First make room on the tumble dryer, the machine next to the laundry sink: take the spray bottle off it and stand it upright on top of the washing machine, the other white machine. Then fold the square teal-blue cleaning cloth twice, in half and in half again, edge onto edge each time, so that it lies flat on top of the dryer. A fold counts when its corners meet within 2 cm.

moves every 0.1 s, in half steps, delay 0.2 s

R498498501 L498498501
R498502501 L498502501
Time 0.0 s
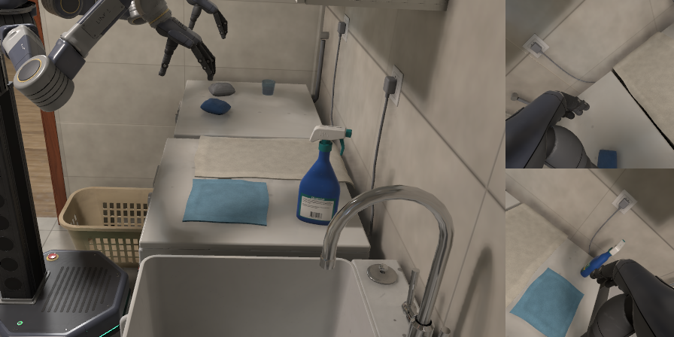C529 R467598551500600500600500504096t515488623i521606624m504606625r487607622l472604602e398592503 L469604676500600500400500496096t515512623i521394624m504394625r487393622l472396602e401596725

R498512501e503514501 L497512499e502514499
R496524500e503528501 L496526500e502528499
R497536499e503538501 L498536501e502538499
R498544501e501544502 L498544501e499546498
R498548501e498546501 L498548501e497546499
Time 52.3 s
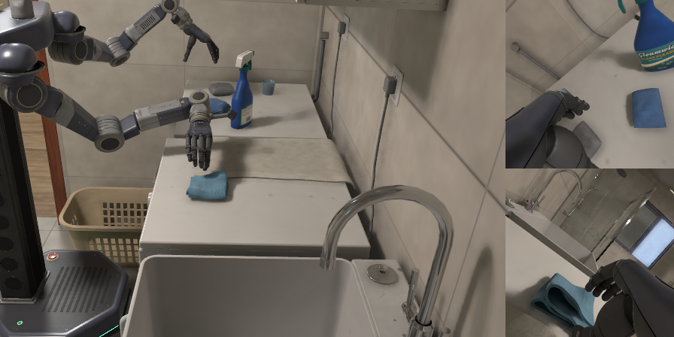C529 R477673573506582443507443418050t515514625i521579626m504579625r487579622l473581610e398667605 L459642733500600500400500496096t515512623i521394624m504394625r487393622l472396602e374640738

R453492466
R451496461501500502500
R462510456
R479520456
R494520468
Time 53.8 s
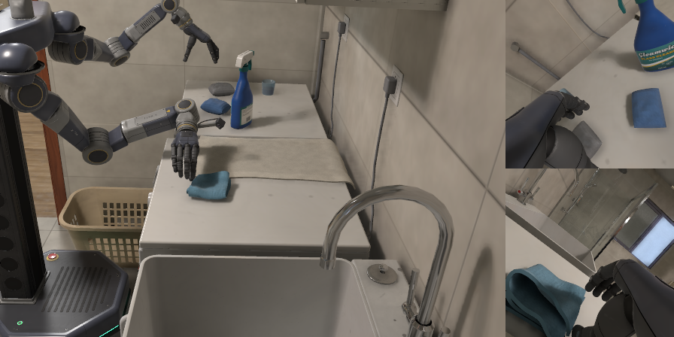C529 R469677562505582443508443418050t515514625i521579626m504579625r487579622l473581610e390676601 L459643733500600500400500496096t515512623i521394624m504394625r487393622l472396602e374640738

R482496503
R485482516
R494468534
R504464545
R510466545
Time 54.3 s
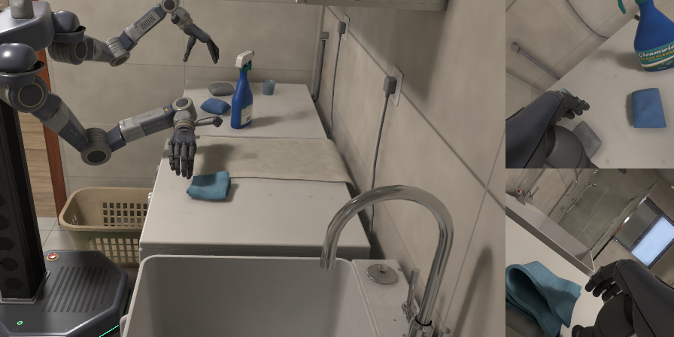C529 R466675565505582443508443418050t515514625i521579626m504579625r487579622l473581610e389677601 L459642733500600500400500496096t515512623i521394624m504394625r487393622l472396602e374640738

R509478529
hold
hold
hold
R511508496500502500500t500503500i500497500m500497500r500497500l500498500e509490507
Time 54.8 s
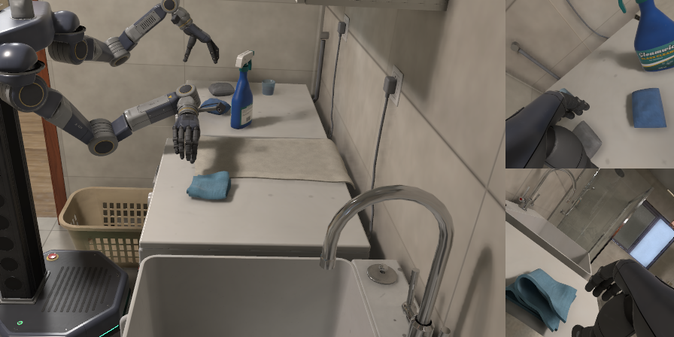C529 R468668574505582443508443418050t515514625i521579626m504579625r487579622l473581610e392671606 L459643733500600500400500496096t515512623i521394624m504394625r487393622l472396602e374640738

R528518496500504500500t500505500m500499500l500497500
R541528495500506500500t500503500m500498500l500499500
R547534489499508498500t500505499i500497499m500499500l500499500
R536532482499506498500t500500499i501500500
R519524478500504500500t500499500
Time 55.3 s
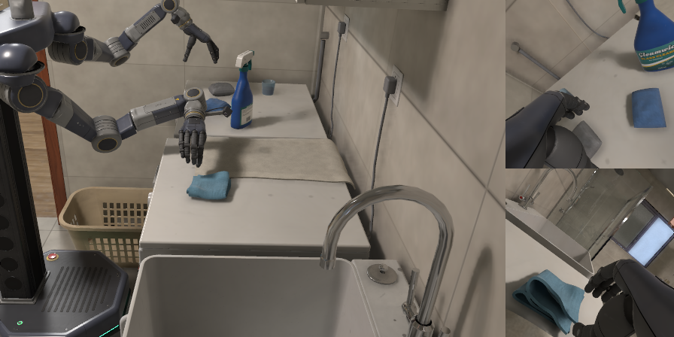C529 R474672573503582443505443418044t515518625i521576626m504577625r487577622l473579610e397668606 L459643733500600500400500496096t515512623i521394624m504394625r487393622l472396602e374641738

R508512480i500501500
R501502485
R497498491
hold
hold
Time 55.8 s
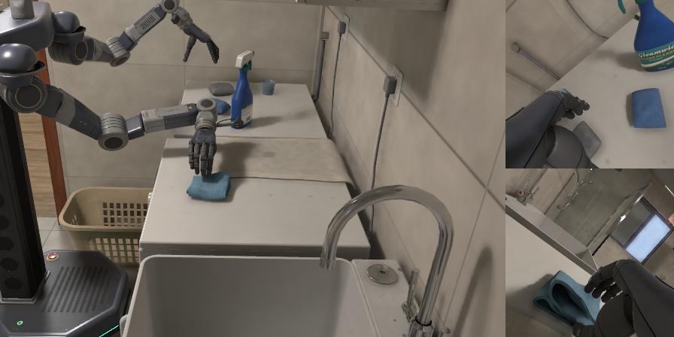C529 R480678569501582442502442418044t515517624i521576625m504576625r487577622l473579610e402665604 L459642733500600500400500496096t515512623i521394624m504394625r487393622l472396602e374641738

Rt500505500i500496500m500496500r500496500l500498500
Rt500506500m500495500r500495500l500497500
R499500496i500496500r500495500l500497500
Rt500505500i500496500m500495500r500495500l500497500
Rt500505500i500496500m500495500r500495500l500497500
Ri500496500m500495500r500495500l500497500
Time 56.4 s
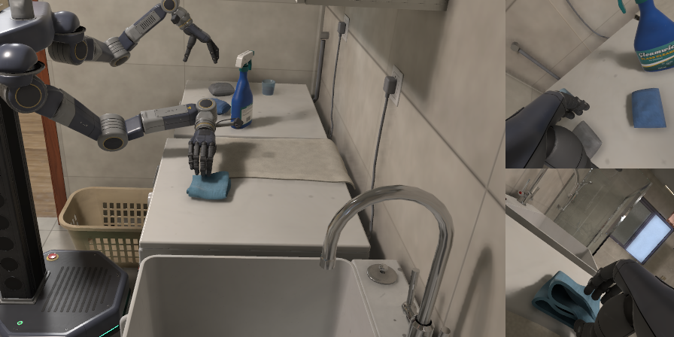C529 R479678569501582442502442418035t515522625i521572625m504572625r487572622l473576610e402666603 L459643733500600500400500496096t515512623i521394624m504394625r487393622l472396602e374641738

Rt500505500i500496500m500495500r500495500l500496500
Rt500505500i500496500m500495500r500495500l500496500
Rt500505500i500496500m500495500r500495500l500496500
Rt500505500i500496500m500495500r500495500l500495500
Rt500505500i500496500m500495500r500495500l500495500
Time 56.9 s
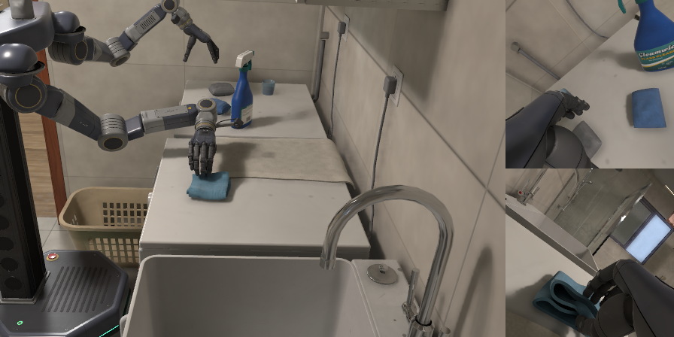C529 R479678568501582442502442418024t515527625i521567625m504565625r487565622l473572610e402666603 L459642733500600500400500496096t515512623i521394624m504394625r487393622l472396602e374641738

Rt500505500i500496500m500495500r500495500l500495500
Rt500506500i500495500m500495500r500494500l500494500
Rt500506499i500495500m500495500r500494500l500494500
Rt499507499i500495500m500494500r500494500l500494500
Rt499507500i500495500m500494500r500494500l500494500
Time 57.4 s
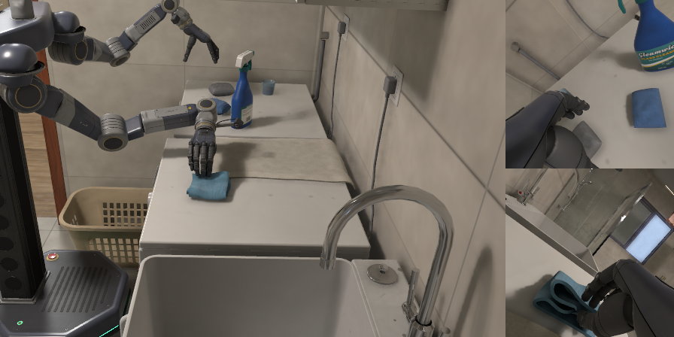C529 R479678568501582442502442418010t516534625i521560625m504558626r487557622l473564610e402666603 L459642733500600500400500496096t515512623i521394624m504394625r487393622l472396602e374641738

Rt499506500i500494500m500494500r500494500l500494500
Rt500507500i500493500m500493499l500494500
Rt500503498i500492498m500492498l500494500
Ri500491498l500494499
Rt500512497i500493498m500494497
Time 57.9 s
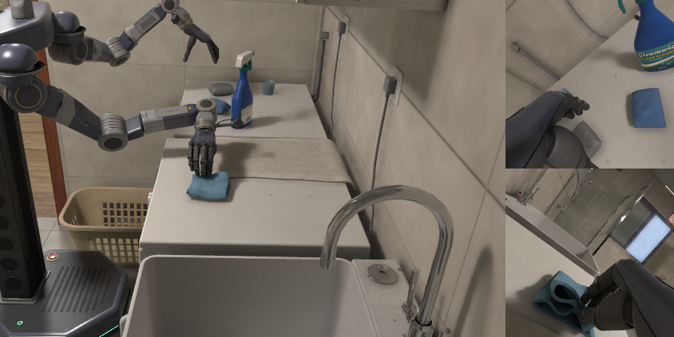C529 R480678568501582442502442418002t515537626i521556627m504553628r487548622l472554610e402666603 L459642733500600500400500496096t515512623i521394624m504394625r487393622l472396602e374641738

Rt500517496i499493498m501495497
hold
hold
R497500497
Rm500493496
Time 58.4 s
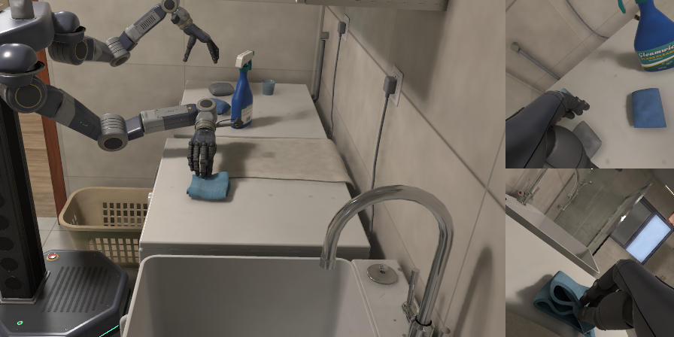C529 R480678568501582442502442418001t515537626i521553627m504553628r487547622l472549609e402666603 L459642733500600500400500496096t515512623i521394624m504394625r487393622l472396602e374641738

R498500494
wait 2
R499498496
hold
R498500494
hold
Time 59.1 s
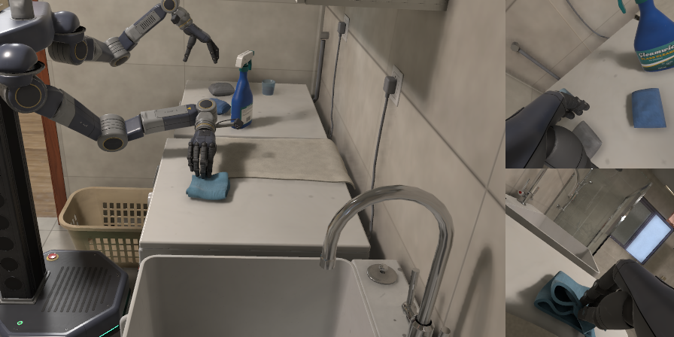C529 R479678568501582442502442418001t515537626i521554627m504553628r487547622l472549609e402666603 L459642733500600500400500496096t515512623i521394624m504394625r487393622l472396602e374641738

hold
R499500496
hold
R497498497
R495488493
R497478491
R496474489
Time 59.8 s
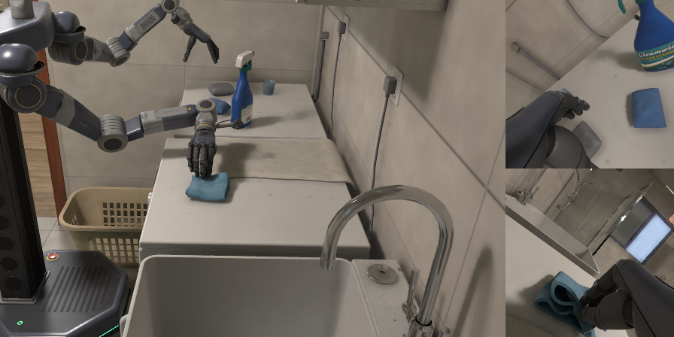C529 R479678567501582442502442418001t515537626i521554627m504553627r487547622l472549609e402666603 L459643733500600500400500496096t515512623i521394624m504394625r487393622l472396602e374641738

R496474489
R497484493
hold
hold
hold
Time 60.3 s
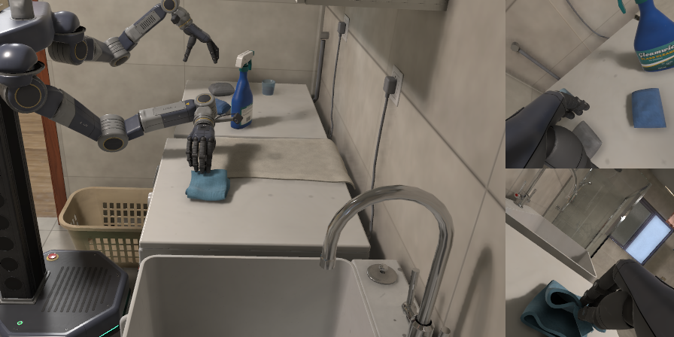C529 R479672565501582442502442418001t515537626i521554627m504553627r487547622l472549609e402666603 L459643733500600500400500496096t515512623i521394624m504394625r487393622l472396602e374641738

hold
R497488486508502499500
R498476471516504498500
R498468448527504498500e520478501
R496466427536504499500e528470496
R496474414542502499500e536468487
R497488407544500498500e539468479
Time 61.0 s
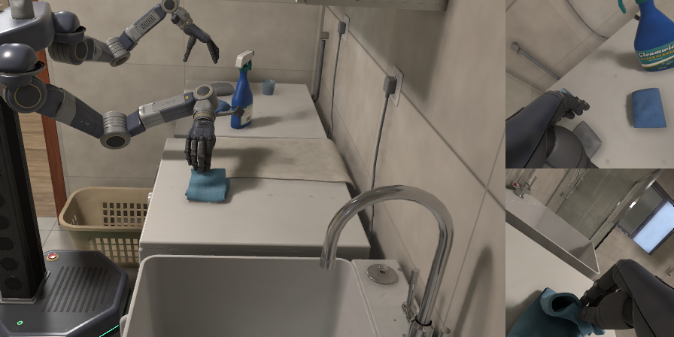C529 R479667558501590456500456410001t515537626i521554627m504553627r487547622l472549609e404663603 L459642733500600500400500496096t515512623i521394624m504394625r487393622l472396602e374641738

R498506409545500500500e543468471
R497522412543500501500e542468463
R495536419540500498500e537474461
R496542427535500498500
R498538448525500499500
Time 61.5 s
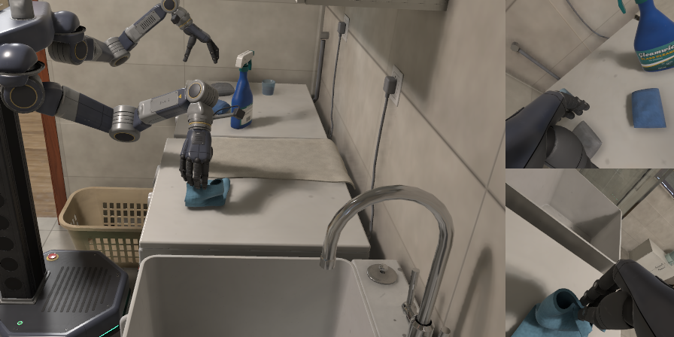C529 R479669535500600496499496400000t515537626i521553626m504552627r487547622l472549609e415655596 L459642733500600500400500496096t515512623i521394624m504394625r487393622l472396602e374641738

R496528467515500501500l500501500
R496514484506500500500t501507497i500500499m500500498r500506501l498506502
R499504496t500493499i501512501m500513500r499516501l498517502
Rt500483498i500519500m500520499r499524500l500523501
Rt500482498i500521499r500517499
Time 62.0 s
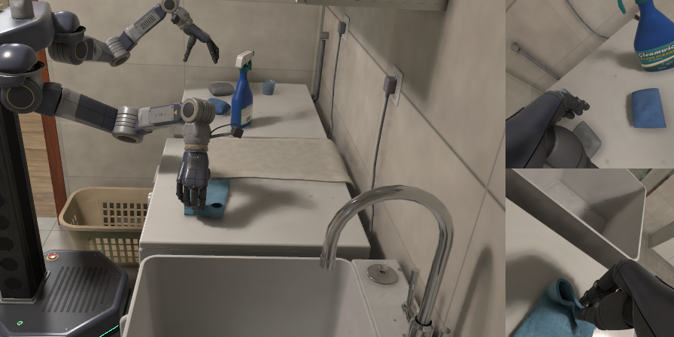C529 R479677525500599514499514401001t515537626i521553626m504553626r487550622l471552610e420652588 L459642733500600500400500496096t515512623i521394624m504394625r487393622l472396602e373641738

Ri500516498m500512499r501508499
Rt500494499i500507498r501507499l501507499
Rt500499500
hold
hold
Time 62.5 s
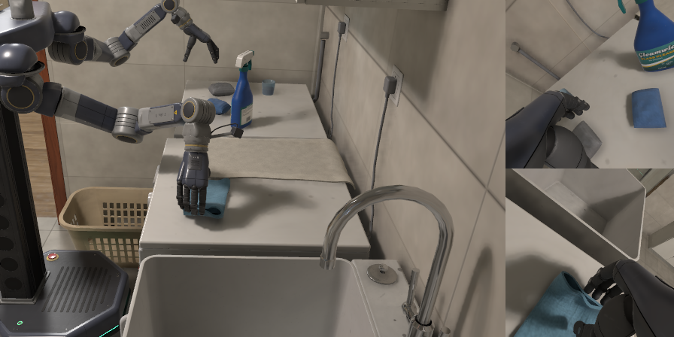C529 R479677526500599514499514401040t515519624i521575626m504574626r487572622l472575610e420652589 L459642733500600500400500496096t515512623i521394624m504394625r487393622l472396602e373641738

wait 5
R499496496
R499490496497500499500
R497476493489500500500
R497462491483500500500
R497462491483500500500
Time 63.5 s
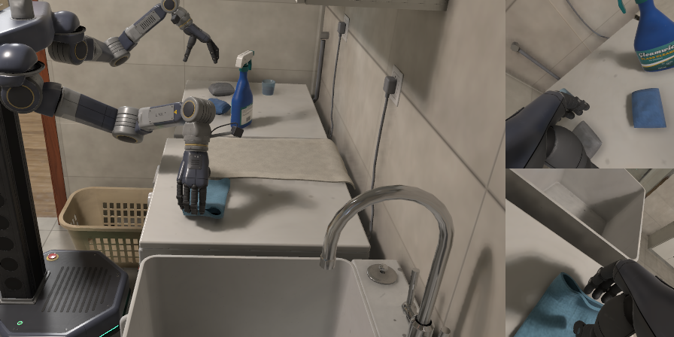C529 R479676525500599513499513401040t515519624i521574625m504575625r487575621l472577610e420652588 L459642733500600500400500496096t515512623i521394624m504394625r487393622l472396602e373641738

R497470493487500500500
R498482494494500500500
hold
hold
hold
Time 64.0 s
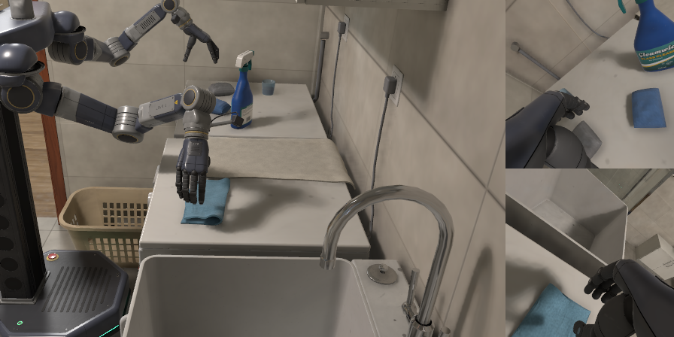C529 R479668523500600500499500400040t515519624i521574625m504575625r487575621l472577610e420652589 L459642733500600500400500496096t515512623i521394624m504394625r487393622l472396602e373641738

R497500503496494500500t500503500i500499500m500499500r500498500l500498500
R495498510490486497500t501508499i500497499m500498499
R491496521486476497500t500502500i500499500m500499500
R486496526482466496500t500505500i500497500m500498500
R486498531476460494500t499497501i500500501
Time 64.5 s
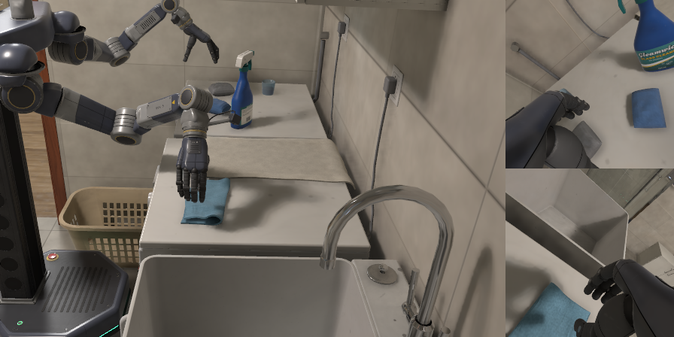C529 R478667525502600495507495400034t515524624i521572625m504573625r487574621l472575610e418654590 L459642733500600500400500496096t515512623i521394624m504394625r487393622l472396602e373641738

R486498531476458494500m500499500e439558525
R485498529478456493500e436556517
R482502526481454490500e434558505
R481504522485454488500
R480506520489454487500
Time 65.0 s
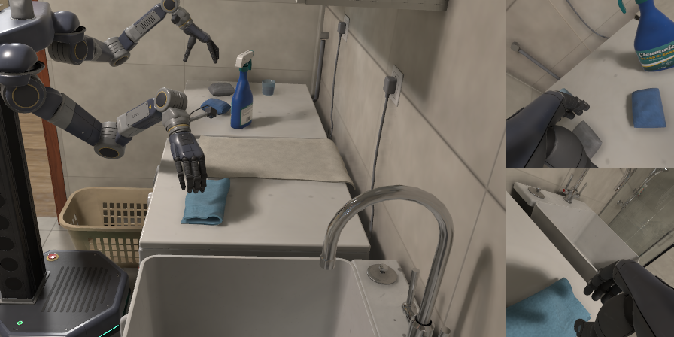C529 R475667532512597478540475412035t515522625i521572626m504572625r487573621l472575610e403669597 L459642733500600500400500496096t515512623i521394624m504394625r487393622l472396602e373640738

R479508518491452486500
R478510517493452486500
R480512514493452486500
R484516514493452486500
R485520512493452486500
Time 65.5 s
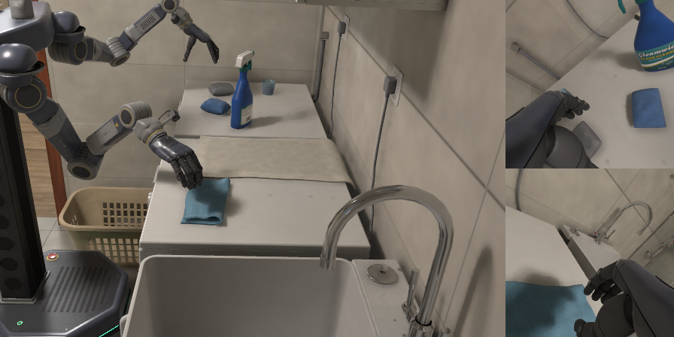C529 R471669538536591478572458445035t515522625i521572626m504572625r487573621l472575610e384685591 L459642733500600500400500496096t515512623i521394624m504394625r487393622l472396602e374641738

R486522509493452486500
R486522507493454486500
R488520507493458488500
R491516505497468491500
R495510504498480494500
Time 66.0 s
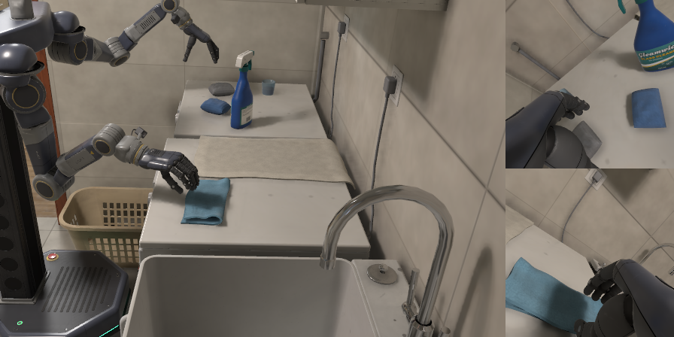C529 R468674542555583491582445485035t515522625i521572626m504572625r487573621l472575610e364694574 L459642733500600500400500496096t515512623i521394624m504394625r487393622l472396602e374641738

R497504503499490496500
hold
hold
hold
hold
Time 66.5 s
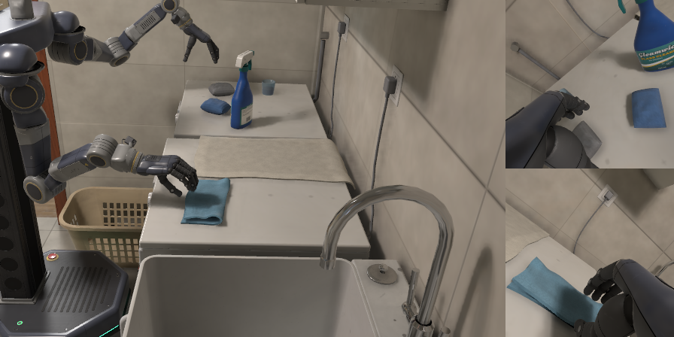C529 R467676543559581497581441496035t515522625i521572626m504572625r487573621l472575610e359695570 L459642733500600500400500496096t515512623i521394624m504394625r487393622l472396602e374641738

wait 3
R502502499501498508500t500501500i500499500m500499500r500499500l501499500
R504506500503496518500
R508512499503496525500r500499500
R508514499500496530500l500499500
R511514500501496532500
R511512500503498531500
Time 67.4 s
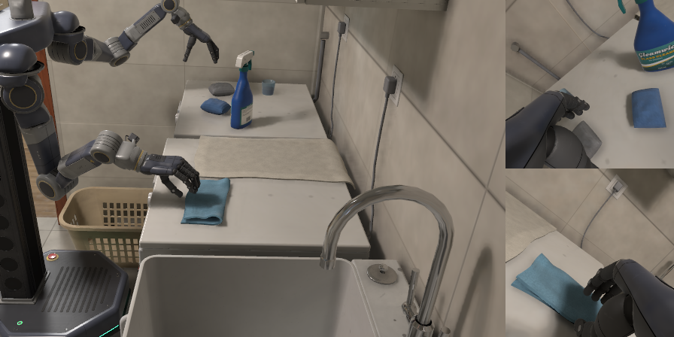C529 R468677543551586499586449497034t515522625i521571626m504571625r487573621l473574610e369693575 L459642733500600500400500496096t515512623i521394624m504394625r487393622l472396602e374641738

R508510499501498525500
R506508498498500518500
R503504497500500511500
hold
hold
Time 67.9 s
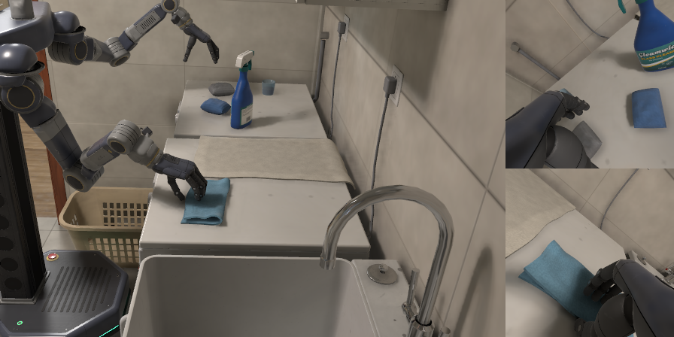C529 R470681544525597500597475499034t515522625i521571626m504571625r487572621l473574610e386687578 L459643733500600500400500496096t515512623i521394624m504394625r487393622l472396602e374641738

hold
R499500498499500498500
R499502498499502498500e496500508
R504502499500502500500
R508500499500500506500
